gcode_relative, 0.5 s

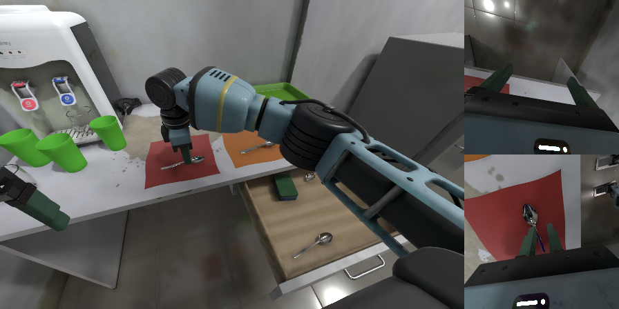R 628 -1 166, 0 -1 -100, -100 3 0, 22. L 420 242 282, 0 0 -100, 0 100 0, 110. Base. Head -17 43. Camera 244 -24 514, 70 -22 -68, -29 -96 0

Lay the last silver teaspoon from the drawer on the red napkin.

T1 G91 G1 X-67.0 Y-76.4 Z6.3 A0.2 B0.0 C0.0 S22.5
